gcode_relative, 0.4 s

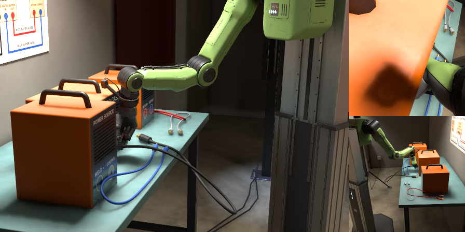R 563 -289 61, 55 13 -82, -70 -47 -54, 20, tips 4 30 123, 24 65 126, 6 65 126, -10 43 55. Base. Camera 1432 1017 588, -63 -73 -27, -76 65 1

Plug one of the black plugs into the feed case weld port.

G91 G1 X1.7 Y-2.0 Z1.0 A-0.1 B0.4 C-0.2 S5.1
